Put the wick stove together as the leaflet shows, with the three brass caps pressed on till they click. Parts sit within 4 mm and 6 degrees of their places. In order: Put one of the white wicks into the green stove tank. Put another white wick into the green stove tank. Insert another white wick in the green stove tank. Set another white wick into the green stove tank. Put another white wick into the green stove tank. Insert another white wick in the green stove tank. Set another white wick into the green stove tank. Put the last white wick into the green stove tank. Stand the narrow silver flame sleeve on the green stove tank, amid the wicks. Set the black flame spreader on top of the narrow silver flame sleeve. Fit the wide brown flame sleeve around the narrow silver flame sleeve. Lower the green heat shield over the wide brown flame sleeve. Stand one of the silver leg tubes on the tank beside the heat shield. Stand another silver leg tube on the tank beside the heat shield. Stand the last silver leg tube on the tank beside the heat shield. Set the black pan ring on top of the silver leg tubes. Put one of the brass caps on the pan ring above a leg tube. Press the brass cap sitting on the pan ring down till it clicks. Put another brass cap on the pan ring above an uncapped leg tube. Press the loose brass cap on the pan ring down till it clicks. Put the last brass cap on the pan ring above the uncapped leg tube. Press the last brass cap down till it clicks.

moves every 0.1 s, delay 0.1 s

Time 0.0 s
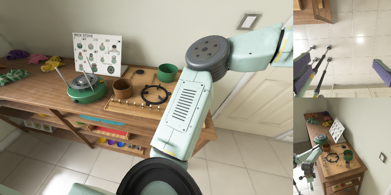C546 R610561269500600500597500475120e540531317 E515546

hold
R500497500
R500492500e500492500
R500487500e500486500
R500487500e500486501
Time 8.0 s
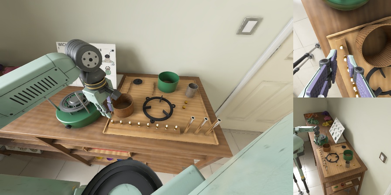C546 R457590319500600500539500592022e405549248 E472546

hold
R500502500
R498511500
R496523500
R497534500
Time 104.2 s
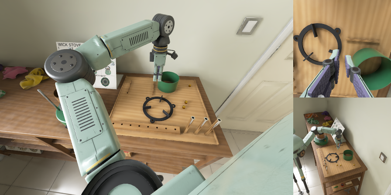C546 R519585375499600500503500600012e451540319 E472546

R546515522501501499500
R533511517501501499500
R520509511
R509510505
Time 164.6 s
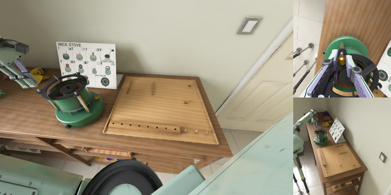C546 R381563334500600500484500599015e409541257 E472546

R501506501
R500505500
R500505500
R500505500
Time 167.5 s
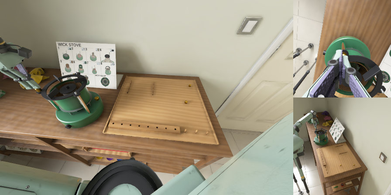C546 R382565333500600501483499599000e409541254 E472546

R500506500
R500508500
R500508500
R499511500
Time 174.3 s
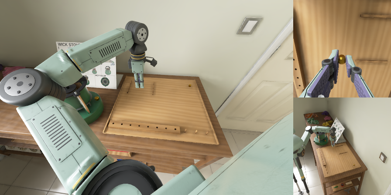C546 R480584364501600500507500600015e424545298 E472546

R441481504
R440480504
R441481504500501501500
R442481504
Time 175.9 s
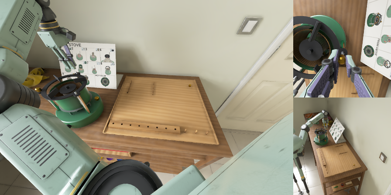C546 R406561368500600500509500600015e420540288 E472546

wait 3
R500502501501500501500
R501505501502500501500
R502506500503500501500
R501505500
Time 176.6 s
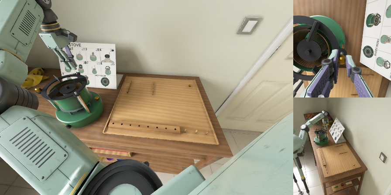C546 R406563368499600503509498600015e419541286 E472546

R500505500
R500506500
R500506500
R500505500
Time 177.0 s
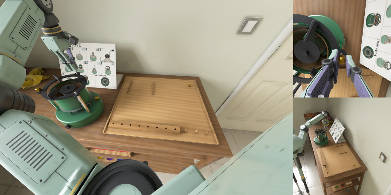C546 R406565368499600503509497600015e417542285 E472546

R500506500
R500506500
R500505500
R500505500
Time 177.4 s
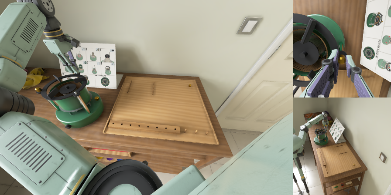C546 R406568368499600503509497600015e416543284 E472546

R500504500
R500502500
hold
hold
R500500500500500500510
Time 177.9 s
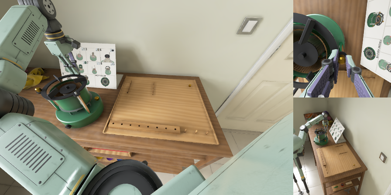C546 R406569368499600503509497600015e416544284 E472546

hold
hold
hold
R500498500
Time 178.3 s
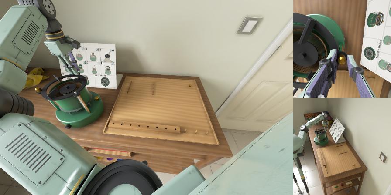C546 R406569368499600503509497600025e416544284 E472546

R500491500
R500486500500500500483
R500491498498500500500
R499497496497500499500
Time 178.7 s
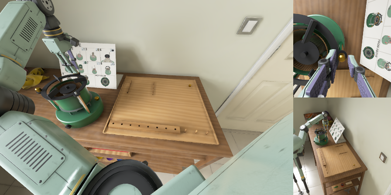C546 R406565368499600503509497600024e418542285 E472546

hold
hold
R500501500500500500493
hold
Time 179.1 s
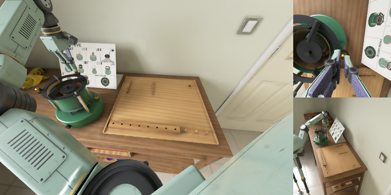C546 R406565367500600500509500600003e418542286 E472546

hold
R500502500
R500505500
R500508500
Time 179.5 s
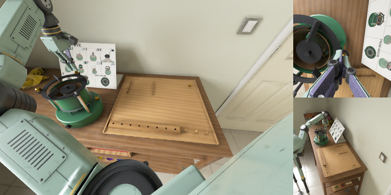C546 R406566367500600500509500600000e417542285 E472546

R500508500
R500510500
R500513500
R499514500
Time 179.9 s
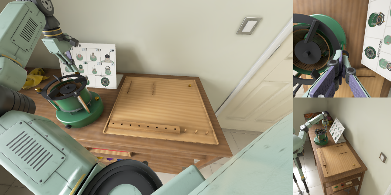C546 R406567368499600502509498600000e417543285 E472546

R499514500
hold
hold
R510503501
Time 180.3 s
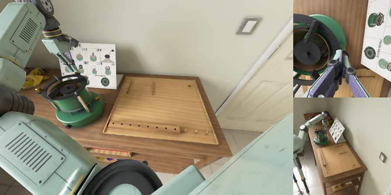C546 R406567368499600502509498600000e416543285 E472546

R524494502
R544491504
R556492503499500500500
R559499504
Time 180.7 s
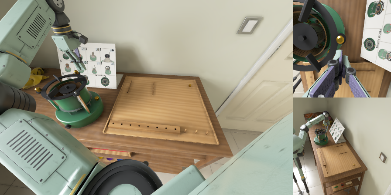C546 R422564369500600501509500600000e418541286 E472546

R561502506
R560504506
R561506507
R559510509500499499500
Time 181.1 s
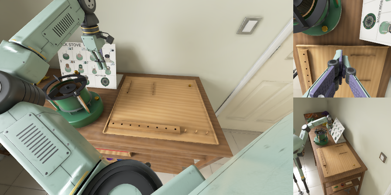C546 R453566372500600500509500600000e423540292 E472546

R559514510
R559517511
R556518512
R556519513
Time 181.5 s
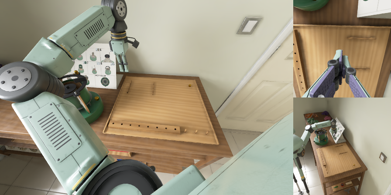C546 R475573376500600500508500600000e431541303 E472546

R555520512500499500500
R556520512
R556520513
R556520513
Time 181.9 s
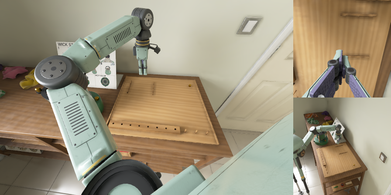C546 R503583383499600499507501600000e444543316 E472546

R556519512
R556519512
R556520513500499499528
R555520513
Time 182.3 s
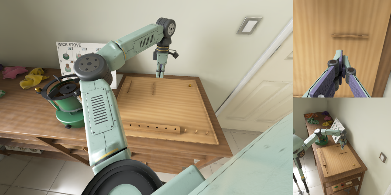C546 R525590388500600499506501600000e461547326 E472546

R556520513
R557520513
R555519513
R556519512
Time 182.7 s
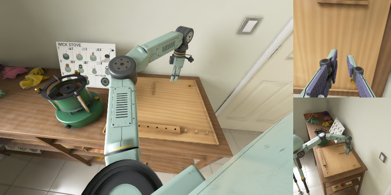C546 R550599393500600498506502600028e485552333 E472546

R555520513501499500500
R554519513
R549517512
R535512509
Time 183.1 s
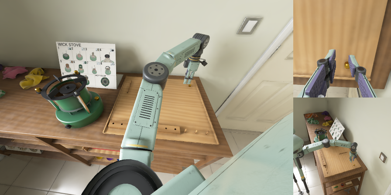C546 R575608399500600498505502600028e515559332 E472546

R521508506
R509503504
R503501502
hold
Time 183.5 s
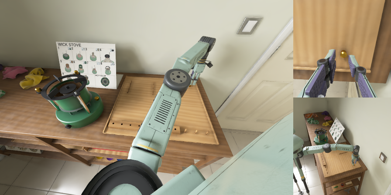C546 R579610400500600499505501600028e526561328 E472546

hold
R500508501
R500516502
R499519502
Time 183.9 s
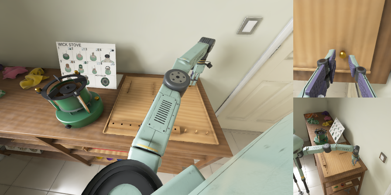C546 R579613401500600499505501600028e525563329 E472546

R499514500501500500480
R500508500
hold
hold
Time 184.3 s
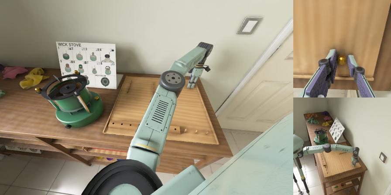C546 R579617401500600500505500600017e523564330 E472546

hold
hold
R499498499
R496489498
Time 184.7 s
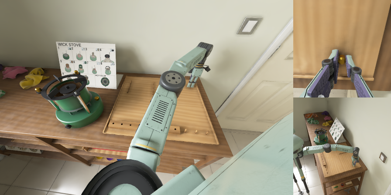C546 R579617400500600500505500600015e522564331 E472546

R490480496
R478478490
R465480485
R456481481499499499500
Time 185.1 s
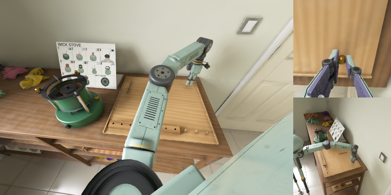C546 R569608397500600501505499600015e505558334 E472546

R451481478
R446482475
R443482475
R444482475
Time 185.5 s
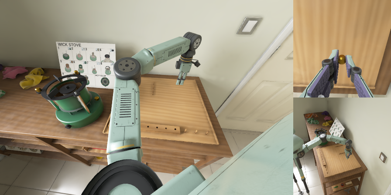C546 R544599385501600501504499600015e475551332 E472546

R445482475
R444482475498499501500
R443482475
R445482476
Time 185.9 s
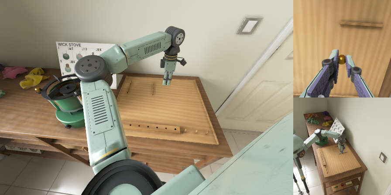C546 R520592374500600500503500600015e451546321 E472546

R445482476499500500500
R444481475
R444482475499499500500
R445482476
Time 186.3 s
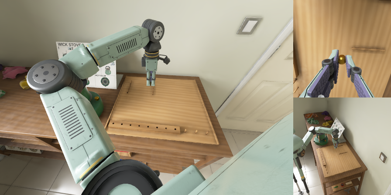C546 R499585364501600501503499600015e432543306 E472546

R444482476
R444482476
R445482475
R445482476
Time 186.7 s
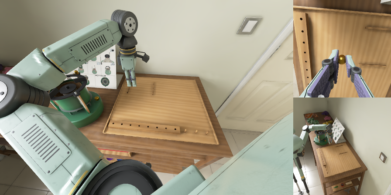C546 R474577353501600501502499600015e418544287 E472546

R445482476499499500500e482491454
R443481476e486487451
R445481476e488495458
R445482476e492493458
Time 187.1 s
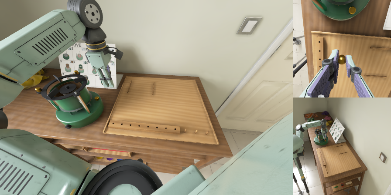C546 R450569342501600500502500600015e411541268 E472546

R444482476e496489457
R449483477e497495466
R458486481500499501500e497500477
R468492486e499500484
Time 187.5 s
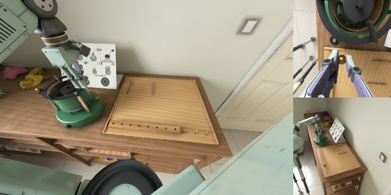C546 R427561331501600500501500600015e409539252 E472546

R483498493e501497490
R493502498e502495494
hold
hold
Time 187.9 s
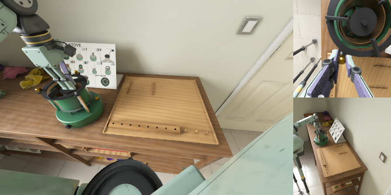C546 R423561330500600500501500600015e410538249 E472546

hold
R501501500
R501503499
R501505499
R501505500
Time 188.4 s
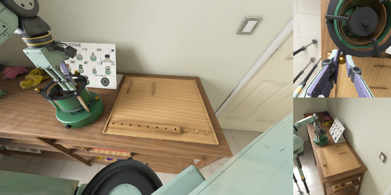C546 R424563330500600500501500600015e410538249 E472546

R500505500
R500506500
R500506500
R500505500
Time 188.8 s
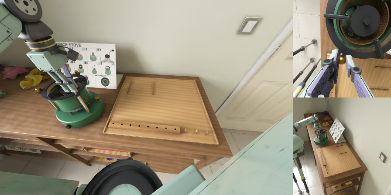C546 R424565330500600500501500600015e409540248 E472546

R500505500
R500506500
R500506500
R500506500
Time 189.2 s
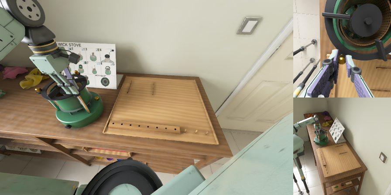C546 R424568330500600500501500600015e408541248 E472546

R500505500
R500503500
hold
hold
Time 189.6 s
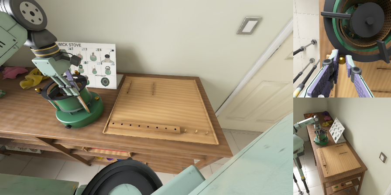C546 R424569330500600500501500600015e408542247 E472546

R500500500500500500510
hold
hold
hold
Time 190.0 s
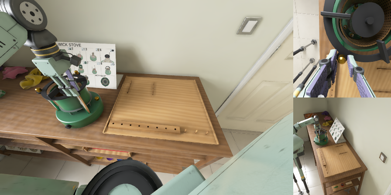C546 R424569330500600500501500600025e408542247 E472546

R500498500
R500491500
R500486499500500500484
R500490497
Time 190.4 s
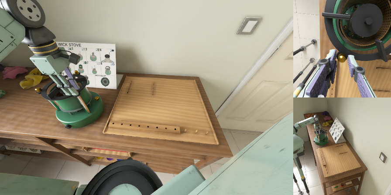C546 R424566330500600500501500600024e409540248 E472546

R500497496
hold
hold
R500501500500500500492
